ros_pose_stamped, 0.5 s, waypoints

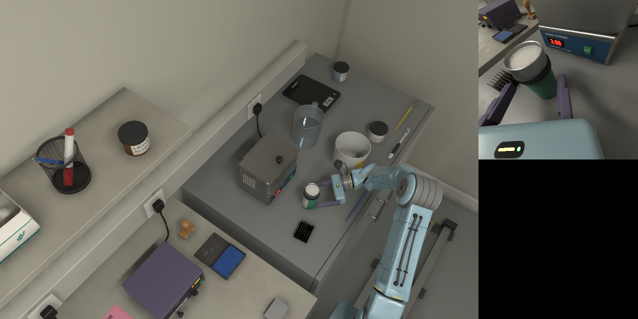R 451 -363 913, 74 62 -26, 64 -76 0, 72. Camera 169 461 2176, 37 -47 -80, -79 -61 0
pose: {position: {x: 0.4514, y: -0.3630, z: 0.9127}, orientation: {x: -0.744, y: -0.273, z: -0.573, w: 0.208}}
gripper: {position: 0.0720}

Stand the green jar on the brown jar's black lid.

pose: {position: {x: 0.4725, y: -0.3346, z: 0.9029}, orientation: {x: -0.744, y: -0.273, z: -0.573, w: 0.208}}
